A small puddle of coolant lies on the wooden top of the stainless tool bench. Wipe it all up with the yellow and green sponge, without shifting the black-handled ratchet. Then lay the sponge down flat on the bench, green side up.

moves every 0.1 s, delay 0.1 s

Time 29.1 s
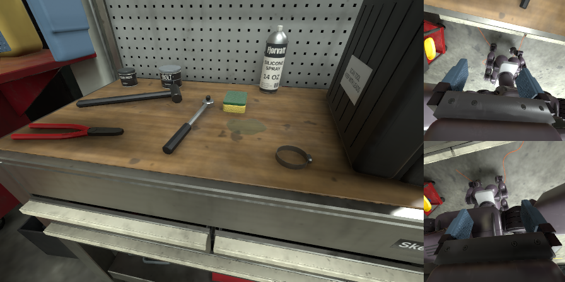C536 R543493258500600499599499483094e623481263 L454507300501600500599500483094e373492291

hold
L505502507
L514504518
L524508530
L530510538500501500500
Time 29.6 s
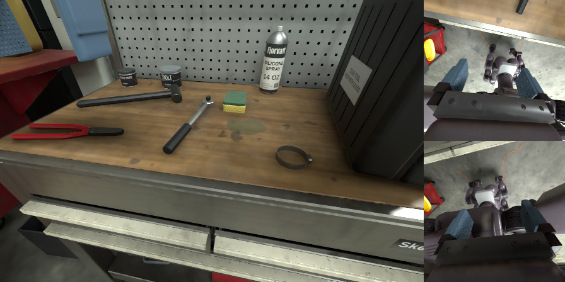C536 R543494258500600499599499483094e623481263 L457508305500600500599500483094e376492294

L533511542500501500500
L535511543e534501527
L535512544500501500500e535501525
L535512544e534503523
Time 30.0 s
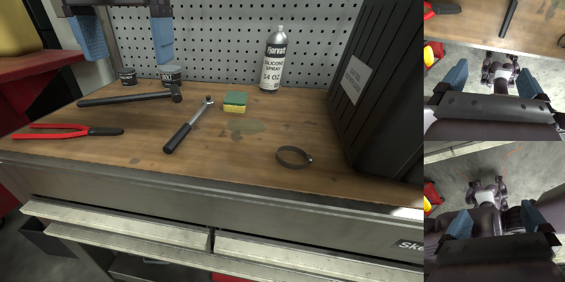C536 R543493258500600499599499483094e623481263 L473513325500600499598500482094e392493309

L535513544
L535512544
L534513543501501499500
L534514544
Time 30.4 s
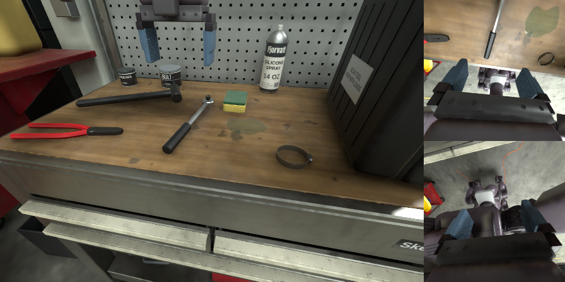C536 R543493257500600499599499483094e623480263 L485517341500600499598500481094e404495316

L535516544e541505514
L535516544501501500500
L534515543
L534518543
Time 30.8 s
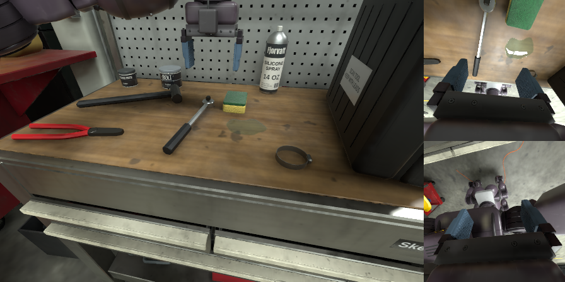C536 R543494258500600499599499483094e623481264 L499524360500600499598500480094e421498323

L533520542
L531519539
L525516532501501500500
L519515524
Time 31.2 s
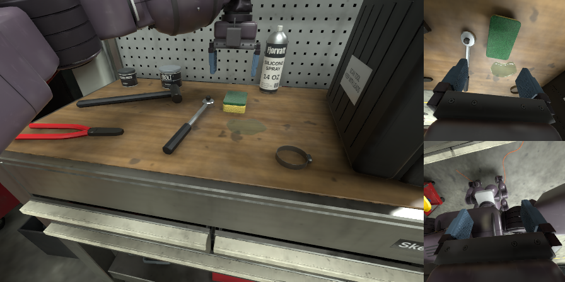C536 R543494258500600499599499483094e623481263 L512532377500600499598500480094e442503326

L511511515
hold
hold
hold
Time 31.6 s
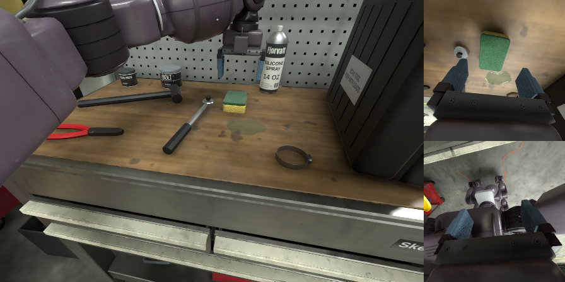C536 R543494258500600499599499483094e623481263 L516536382500600500598500479094e453506326

L500502500500500499489
L499509500e495501501
L498517498
L498523497500499500500
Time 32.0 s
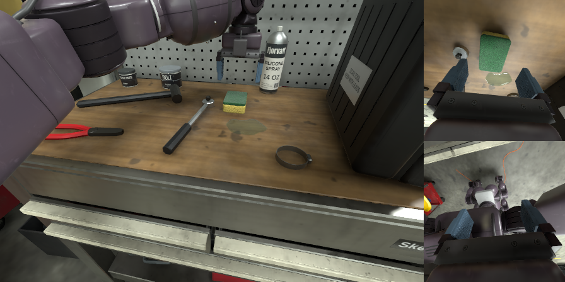C536 R543494258500600499599500483094e623481263 L515539382500600500598500479093e450507326

L498527497
L499525499
L499522499
L500519499
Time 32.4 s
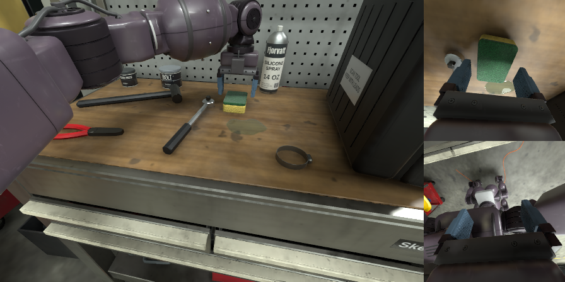C536 R543494258500600499599500483094e623481263 L515549381500600500598500480083e448512327

L500516500
L500509500
hold
hold
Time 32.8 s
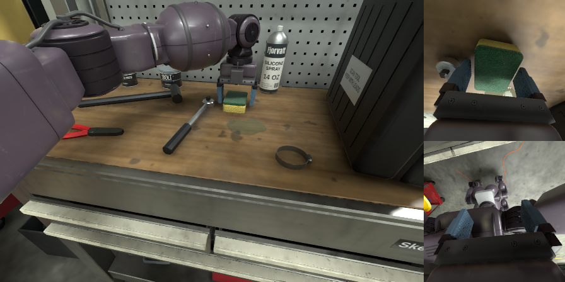C536 R543494258500600499599500483094e623481263 L515554381500600500598500480083e447515327

hold
L500500500500500500466
hold
L500500500
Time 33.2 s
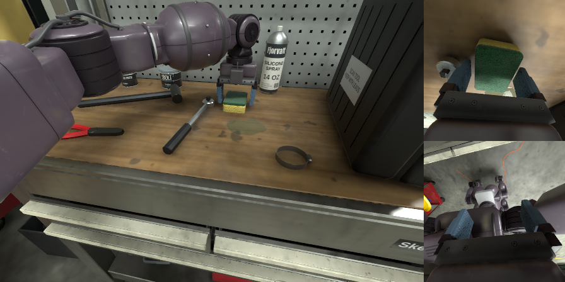C536 R543494258500600499599500483094e623481263 L515554381500600500598500480083e447515327

hold
hold
hold
hold
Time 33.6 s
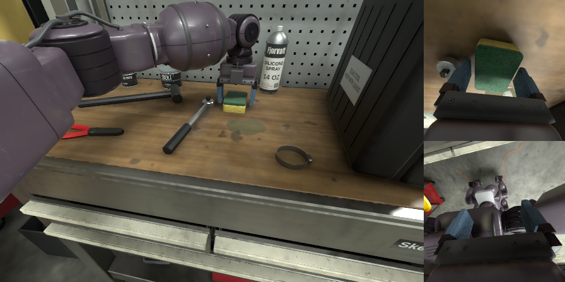C536 R543494258500600499599500483094e623481263 L515554381500600500598500480073e447515328

hold
hold
hold
L501500500
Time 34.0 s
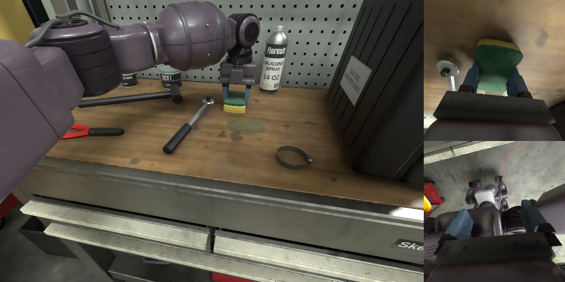C536 R543494258500600499599500483094e623481263 L515554381500600500598500480050e447515328

L503491496
L505481492500499500500e501487499
L510479484500497500500e500485498
L514483476500495500500
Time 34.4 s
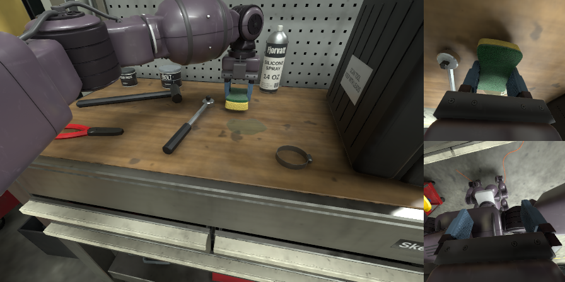C536 R543493258500600499599500483094e623481263 L516548378500600500598500481050e447512327

L520492467500493500500
L524497462500492500500
L524502461500492500500
L521503464500492500500
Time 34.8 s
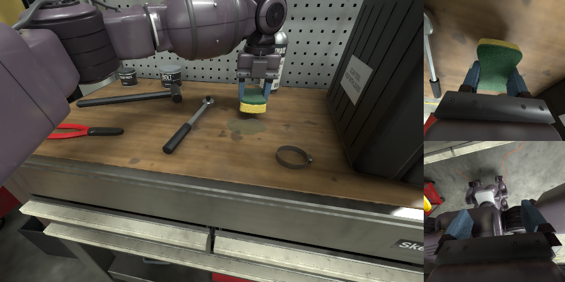C536 R543493258500600499599500483094e623481263 L527546362500600500600500492050e448509327

L516506473499493500500e506498499
L512507481499495500500
L506504490
hold
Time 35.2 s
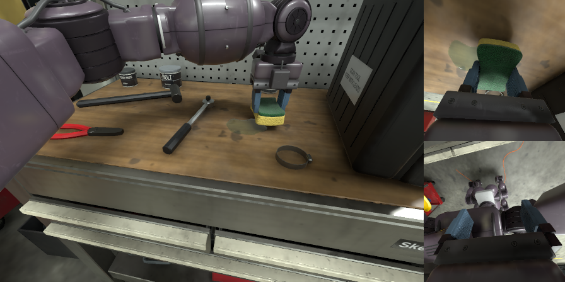C536 R543494258500600499599500483094e623481263 L532548354500600500600500500050e450509326

hold
L501509500
L502518499
L500520499
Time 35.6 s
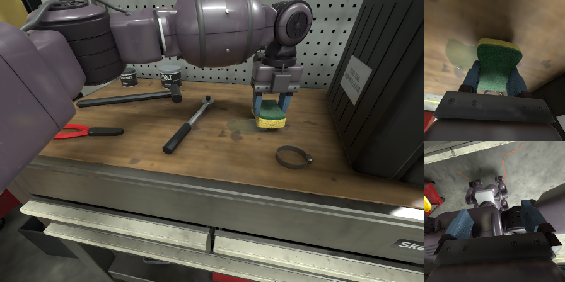C536 R543494258500600499599500483094e623481263 L532550354500600500600500500050e450510327

L496513499
L487506499
L478505500
L472504502
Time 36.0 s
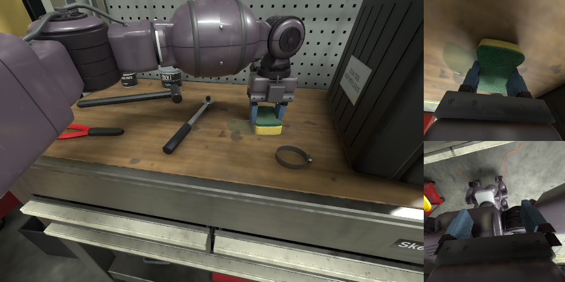C536 R543494258500600499599500483094e623481264 L529554353500600500600500500050e448513327

L470503501
L470502501e471497499
L470503501
L471502501
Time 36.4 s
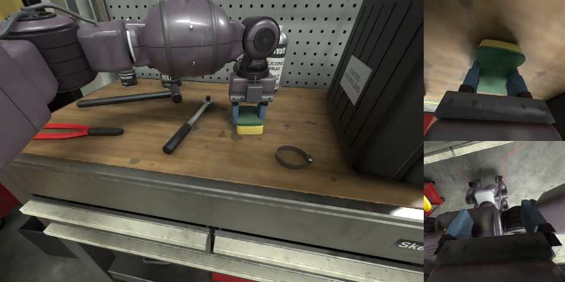C536 R543494258500600499599500483094e623481263 L518555353501600500600499500050e437513327

L474503499
L482502494
L492502489
L504502490
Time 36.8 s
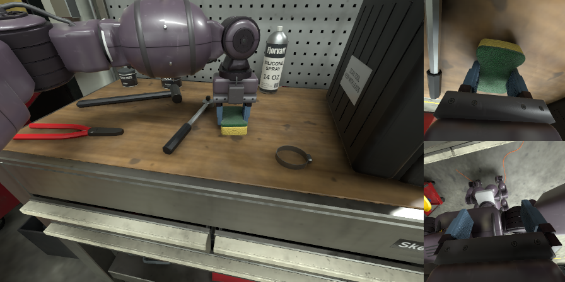C536 R543494258500600499599500483094e623481263 L510555351501600500600499500050e426512326

L514503493
L523503496
L527502498e526498502
L529502500
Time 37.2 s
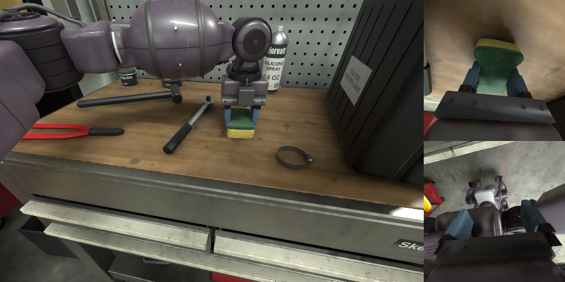C536 R543494258500600499599499483094e623481263 L516555349500600500600500500050e431513327

L529502500
L529502500
L529501500
L525498500
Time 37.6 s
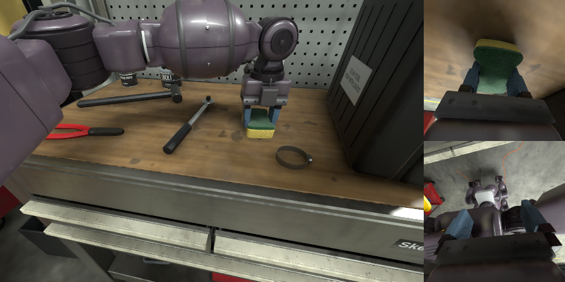C536 R543494258500600499599499483094e623481263 L528555350500600500600500500050e443512327

L521493500
L520486502
L522481504
L527486505e529491493
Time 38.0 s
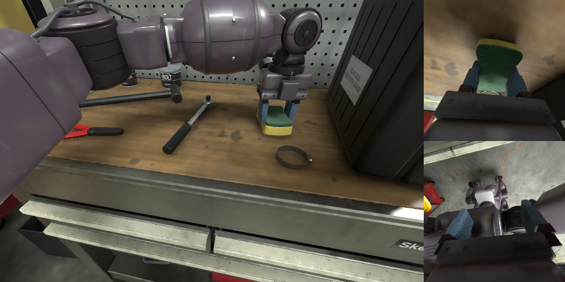C536 R543494258500600499599499483094e623481263 L537551350500600500600500500050e452511327

L531495505e534495492
L529502505
L522502504
L512500503
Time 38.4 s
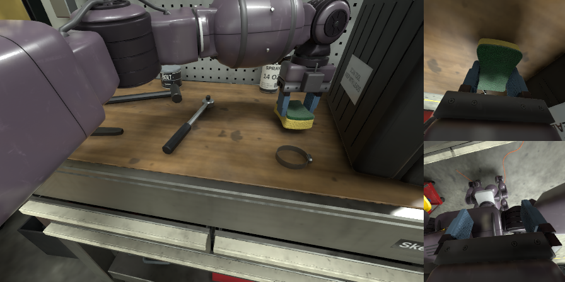C536 R543493258500600499599499483094e623481263 L548548352500600499600500500050e466509323

hold
L500501500
hold
hold
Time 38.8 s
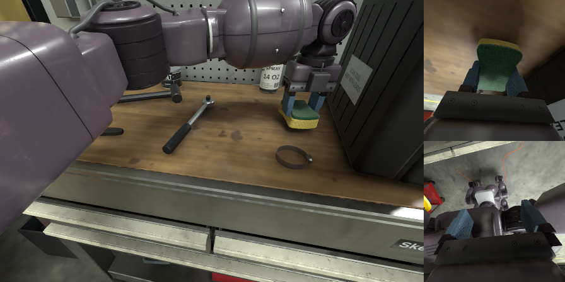C536 R543493258500600499599500483094e623481263 L550548352500600500600500500050e469510322

L500505500
L500511500
L500515500
L500512500
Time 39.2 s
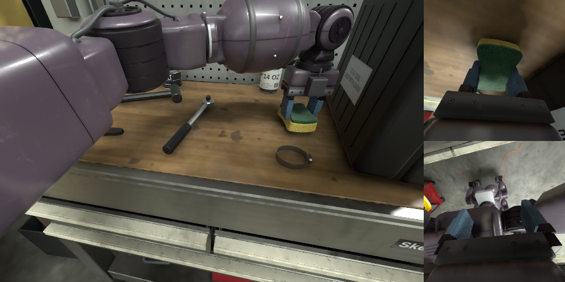C536 R543493258500600499599500483094e623481263 L550551353500600500600500500050e469511323

L500506500
hold
hold
hold
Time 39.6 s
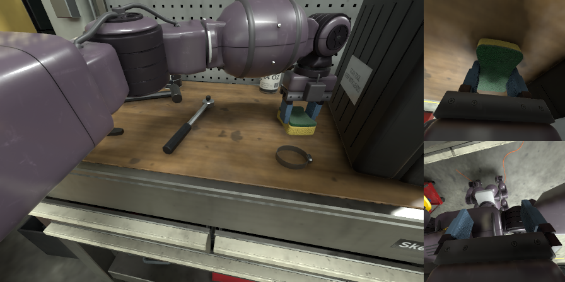C536 R543493258500600499599500483094e623481263 L550553353500600500600500500050e469513323

L500501500500500500540
L500501500500500500540
L500501500500500500540
L500501500500500500540
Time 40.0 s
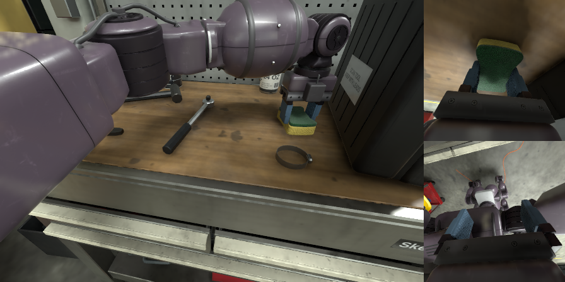C536 R543493258500600499599500483094e623481263 L550553353500600500600500500050e469513323

L500501500500500500538
hold
hold
hold
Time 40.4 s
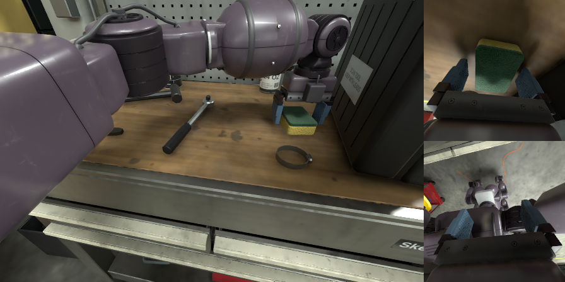C536 R543493258500600499599500483094e623481263 L550554353500600500600500500093e469513323

L500498500
L500489500
L500478500
L498467499e500482497
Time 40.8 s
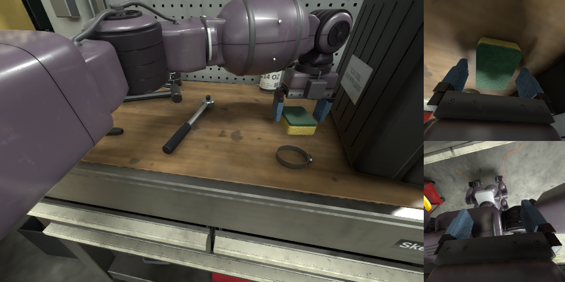C536 R543493258500600499599500483094e623481263 L550551352500600500600500500093e469512323

L494462497e496477497
L488460493e489477499
L484462489e483478500
L481465488
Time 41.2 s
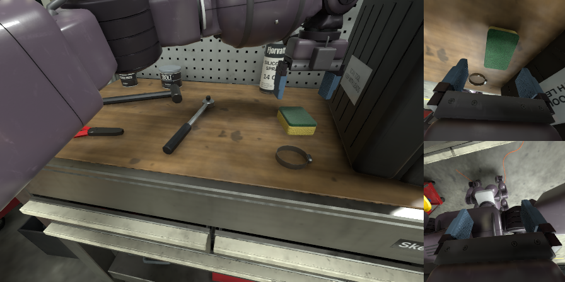C536 R543494258500600499599500483094e623481263 L547535350500600500600500500093e467504322

L481468487
L484475488
L488483492
L494491496
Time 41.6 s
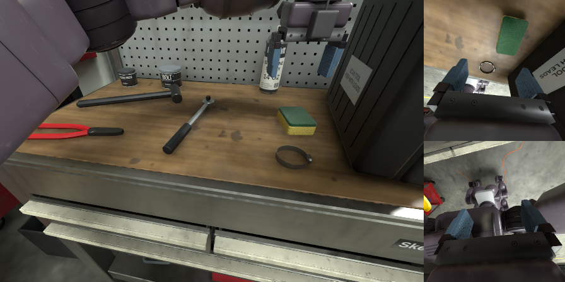C536 R543493258500600499599500483094e623481263 L539522345500600500600500500093e458496322

L498497499
hold
hold
hold
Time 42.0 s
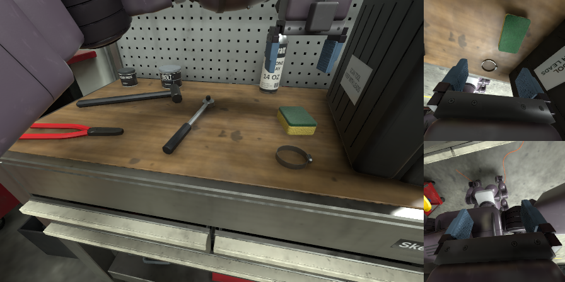C536 R543493258500600499599500483094e623481263 L539521345500600500600500500093e457495322

hold
hold
hold
hold
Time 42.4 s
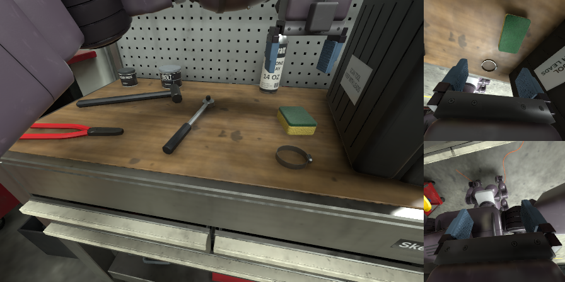C536 R543493258500600499599500483094e623481263 L539521345500600500600500500093e457496322

hold
hold
hold
hold
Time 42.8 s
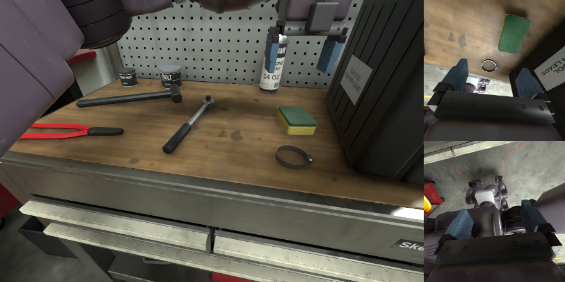C536 R543493258500600499599500483094e623481263 L539521345500600500600500500093e457496322

hold
hold
hold
hold
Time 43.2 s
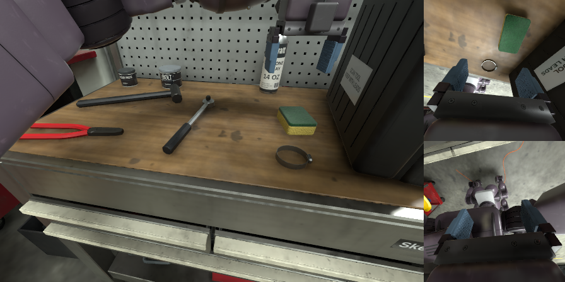C536 R543493258500600499599500483094e623481263 L539521345500600500600500500093e457496322

done
